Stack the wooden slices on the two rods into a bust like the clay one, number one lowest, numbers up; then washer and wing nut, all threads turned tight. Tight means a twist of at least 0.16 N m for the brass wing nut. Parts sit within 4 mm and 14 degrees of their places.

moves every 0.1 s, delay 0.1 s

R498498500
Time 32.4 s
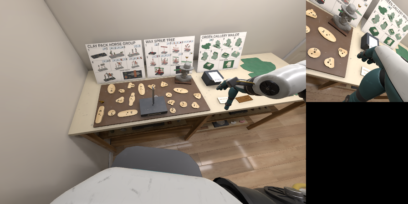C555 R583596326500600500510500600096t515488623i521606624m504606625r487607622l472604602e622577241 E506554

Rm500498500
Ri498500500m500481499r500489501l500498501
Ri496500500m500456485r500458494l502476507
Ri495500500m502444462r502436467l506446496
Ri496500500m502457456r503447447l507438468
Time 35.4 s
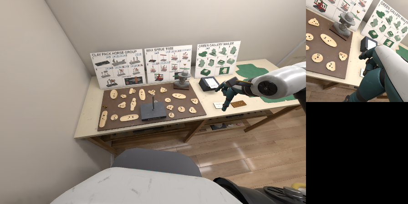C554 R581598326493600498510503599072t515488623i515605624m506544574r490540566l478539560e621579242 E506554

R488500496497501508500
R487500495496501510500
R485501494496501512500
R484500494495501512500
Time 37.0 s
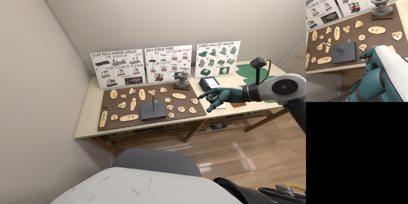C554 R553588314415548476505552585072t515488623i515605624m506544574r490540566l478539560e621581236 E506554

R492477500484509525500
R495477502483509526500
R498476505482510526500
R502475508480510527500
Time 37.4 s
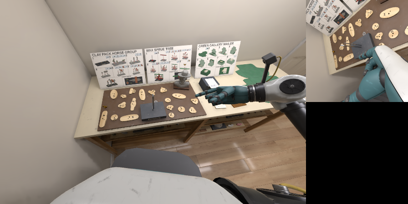C554 R551577315402509481493570571072t515488623i515605624m506544574r490540566l478539560e622580233 E506554

R507474510479510528500
R512475513478511529500
R517478516477511529500
R521480518476511529500
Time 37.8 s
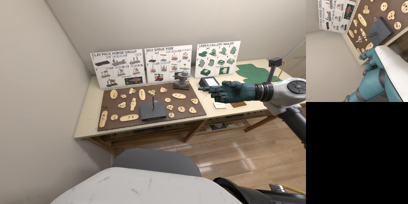C554 R555567319404473496475581553072t515488623i515605624m506544574r490540566l478539560e621581232 E506554

R526482521475512531500
R531486522474512531500
R536490523474511532500
R539494524473511532500
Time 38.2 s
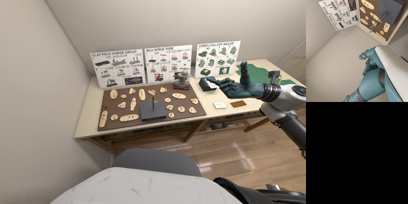C554 R568560328425440526447579530072t515488623i515605624m506544574r490540566l478539560e622580229 E506554

R541498524472510533500
R541502523471509534500
R540504522471508535500
R537507520470506536500
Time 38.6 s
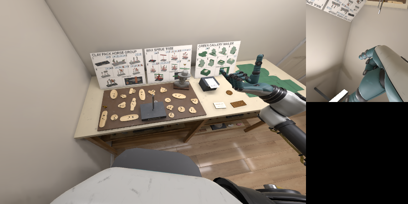C554 R589560340467431565414551510072t515488623i515605624m506544574r490540566l478539560e622579226 E506554

R533509519469504538500e504489496
R526511518467502539500e506486498
R518512517466500540500e506484500
R509513516465498542500e505483501
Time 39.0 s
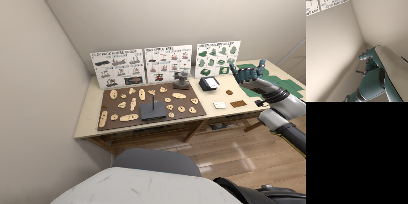C554 R601564348496454589400508500072t515488623i515605624m506544574r490540566l478539560e623576225 E506554

R498515514464496543500e505481503
R487517513462495544500e505481505
R478519511460495542500
R474521508461497534500
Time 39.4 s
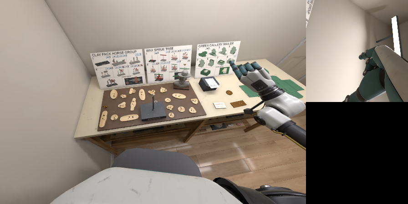C554 R599575354502512599417445508072t515488623i515605624m506544574r490540566l478539560e625567226 E506554

R477520506468501520500
R485518504477504505500
R495515505486505492500
R504512506492506483500
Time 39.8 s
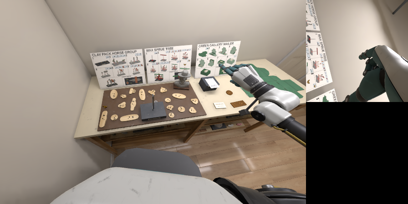C554 R593584355502545589425441531072t515488623i515605624m506544574r490540566l478539560e625569227 E506554

R510508507497506476500
R515506508499506472500
R517503509500505469500
R518501509500504468500
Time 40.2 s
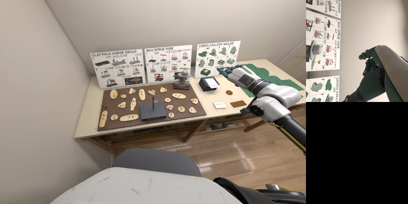C554 R599587358525543587412472539072t515488623i515605624m506544574r490540566l478539560e621581230 E506554

R518499509499503468500
R516498508497503468500
R514497507496502469500
R512497506495501471500
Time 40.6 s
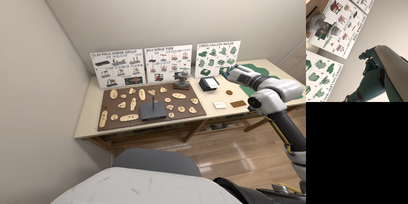C554 R607586361544530585410513542072t515488623i515605624m506544574r490540566l478539560e615594237 E506554

R510496505494500472500
R508495504493500474500
R506495504492499477500
R504495504490499480500
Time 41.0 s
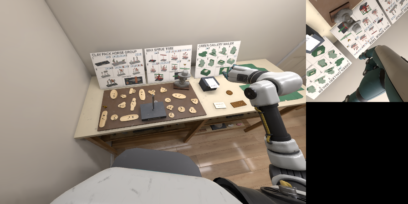C554 R611585363552520583420544540072t515488623i515605624m506544574r490540566l478539560e609601245 E506554

R503496505489500484500
R501498507488501490500
R499501510487503497500
R496505513487507505500
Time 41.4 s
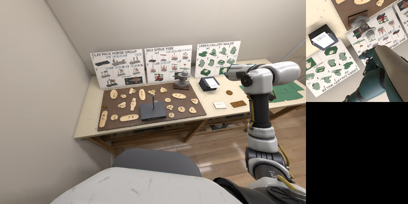C554 R613585365556522580430564531072t515488623i515605624m506544574r490540566l478539560e598606260 E506554

R492509517487512514500
R488511519488515520500
R485512520490518523500
R482512519491519524500
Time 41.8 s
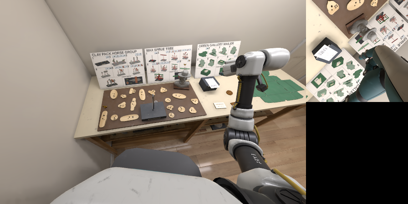C554 R610591372560551562422552534072t515488623i515605624m506544574r490540566l478539560e582604282 E506554

R478511518492519524500
R475508517492518523500
R472507516491517521500
R470505516491517519500
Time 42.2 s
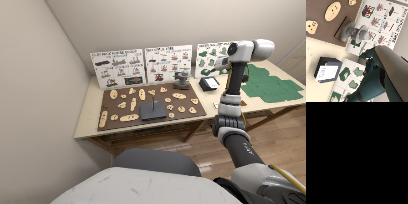C554 R600596379553575539419531549072t515488623i515605624m506544574r490540566l478539560e573598293 E506554

R468503514491516518500
R468500513491515516500
R467498511490513514500
R467497509490512513500
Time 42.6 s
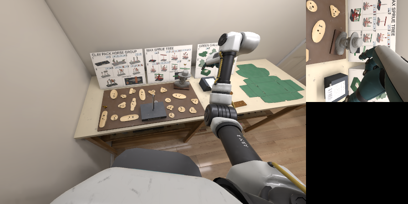C554 R588598384540590518424521562072t515488623i515605624m506544574r490540566l478539560e565591301 E506554

R467497508491512512500
R468496507491512510500
R468494506491511509500
R470493504492509507500
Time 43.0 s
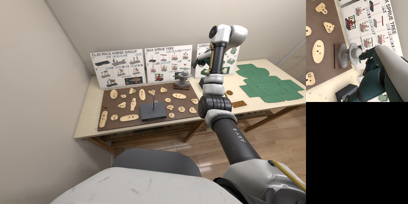C554 R575598386527596500432519571072t515488623i515605624m506544574r490540566l478539560e558583306 E506554

R471493503492509506500
R473493502493508505500
R475493502493508505500
R477493501494507504500
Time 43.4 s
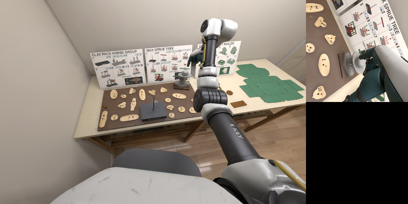C554 R564596387519597487440522577072t515488623i515605624m506544574r490540566l478539560e552578309 E506554

R478493500494506503500
R480493499495505503500
R483494499495505502500
R485495499496504502500
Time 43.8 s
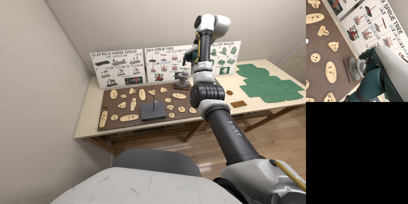C554 R556594387513597478445525579072t515488623i515605624m506544574r490540566l478539560e548573311 E506554

R487495499497503501500
R489496499497503501500
R492496499
R494497499499501500500
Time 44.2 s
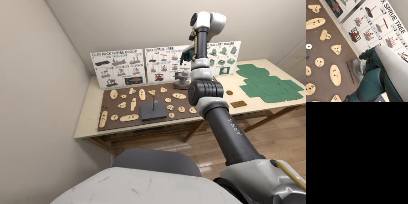C554 R552592387511596474448528580072t515488623i515605624m506544574r490540566l478539560e546571312 E506554

R496498498499501500500
hold
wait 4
R498497498
R497496498
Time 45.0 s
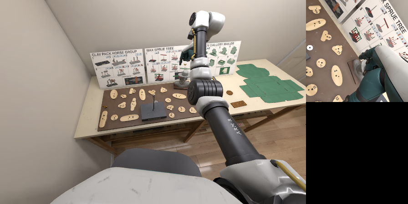C554 R551592387510596473448529581072t515488623i515605624m506544574r490540566l478539560e546570312 E506554

hold
hold
hold
R506499497500502502500t500504501i500492501
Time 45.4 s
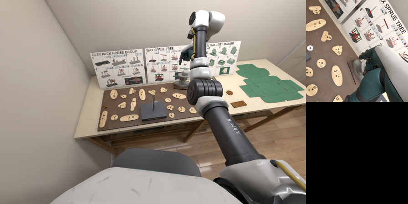C554 R551592387510596473448529581072t515488623i515605624m506544574r490540566l478539560e545570312 E506554

R515499495499505505500t500512501i500483501
R527500492499509508500t500511501i500484501
R535500491498512510500t500513500i500487500
R539500489498514511500t500512500
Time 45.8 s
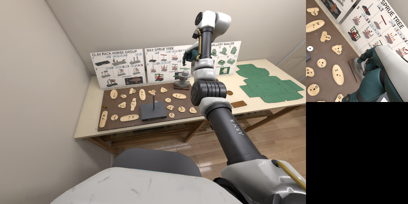C554 R558592385501596471453526585053t515499624i515589625m506544574r490540566l478539560e554573310 E506554

R540500489498514512500t500510501i500489500m500500499r500500499l500500499
R539500489499514512500t500505500i500499500m501500500r500501500l501500500
R539500489500514512500t500511500i500490500m500500499r500501499l501500499
R540500488500514512500t500500499i500504500m500500501r500500501l501500500
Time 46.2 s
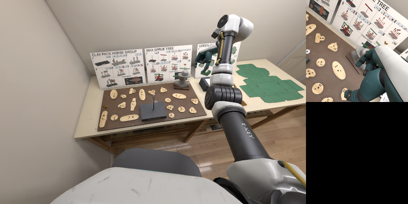C554 R573593381479593471466521592038t515509625i515581625m506544574r490540566l479539560e569577306 E506554

R538500488500513512500t500499500
R532500490500510510500
R522500492501507507500
R510499496501504503500
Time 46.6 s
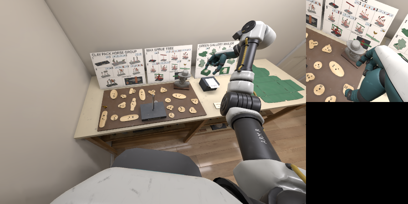C554 R587594378461589475479517596039t515510625i515584625m506544574r490540567l479539559e580578301 E506554

R502498498
hold
hold
hold
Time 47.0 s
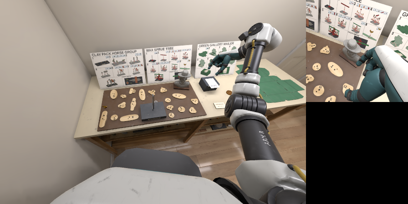C554 R589594377459588477481516597039t515509625i515584625m506544574r490540567l479539559e581579300 E506554

B500500503
B499501511
B497502523
B496503536
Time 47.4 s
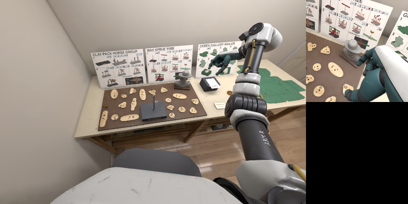C554 R589594377459588477481516597039t515509625i515584625m506544574r490540567l479539559e580579301 E506554

R497498498500500500500 B495503547
B494504557
B493505565
B493505571
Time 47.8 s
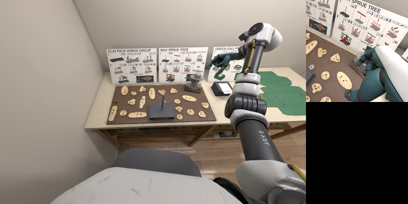C554 R589594377459588477481516597039t515509625i515584625m506544574r490540567l479539559e581579300 E506554

B492505576
B492505578
B492505578
B492505576
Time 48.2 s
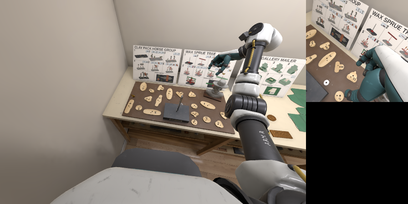C554 R589594377459588477481516597039t515509625i515584625m506544574r490540567l479539559e582579300 E506554

B492505571
B493505566
B494504558
B495503547
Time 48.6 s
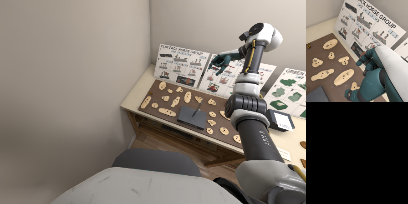C554 R589594377459588477481516597039t515509625i515584625m506544574r490540567l479539559e580579301 E506554

B496503537
B498502525
B499501512
hold
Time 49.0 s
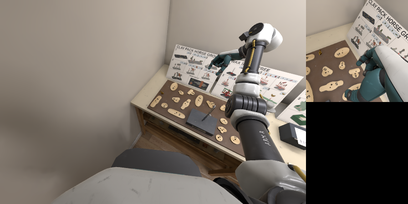C554 R589594377459588477481516597039t515509625i515584625m506544574r490540567l479539559e582579300 E506554

hold
hold
hold
hold
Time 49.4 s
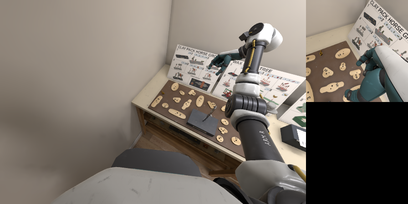C554 R589594377459588477481516597039t515509625i515584625m506544574r490540567l479539559e582579300 E506554

hold
E489499
E464497
E429495
E397493
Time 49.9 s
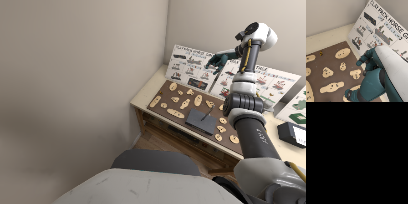C554 R583594381460588475476516596039t515509625i515584625m506544574r490540567l479539559e578579303 E503553

E375491
E367491
E376491
E400493
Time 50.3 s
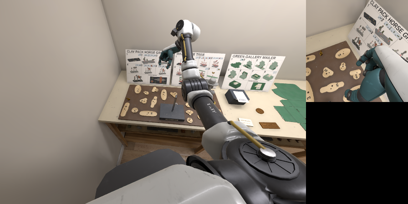C552 R505594402476588459435516574039t515509625i515584625m506544574r490540567l479539559e537579331 E476551

R500498498 E435495
hold
hold
hold
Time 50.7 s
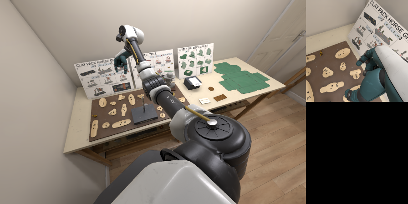C550 R445595392491588454413516547039t515509625i515584625m506544574r490540567l479539559e499580337 E455550

hold
hold
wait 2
B501503492
B504509477
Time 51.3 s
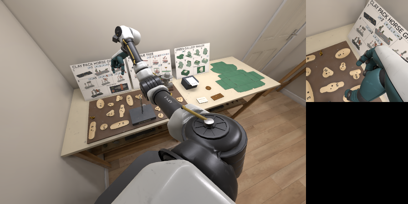C550 R443595392492588454413516546039t515509625i515584625m506544574r490540567l479539559e499580337 E455550

B508516459
B510522445
B511524439
B511523441
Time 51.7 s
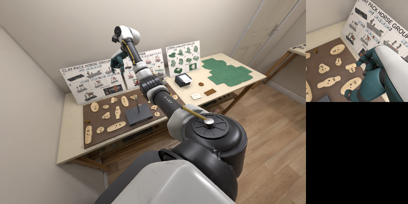C550 R443595391492588454413516546039t515509625i515584625m506544574r490540567l479539559e499580336 E455550

B510520449
B507514463
B503506483
hold
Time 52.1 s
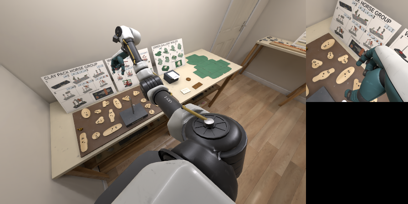C550 R444595393492588454413516546039t515509625i515584625m506544574r490540567l479539559e500580338 E455550

hold
hold
hold
hold
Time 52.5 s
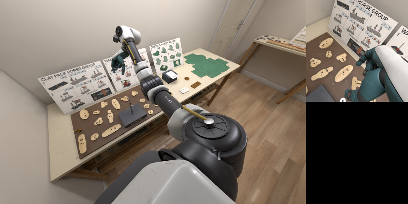C550 R443595392492588453413516546039t515509625i515584625m506544574r490540567l479539559e498580337 E455550

hold
hold
hold
R509507501502504500500t500498500i500502500
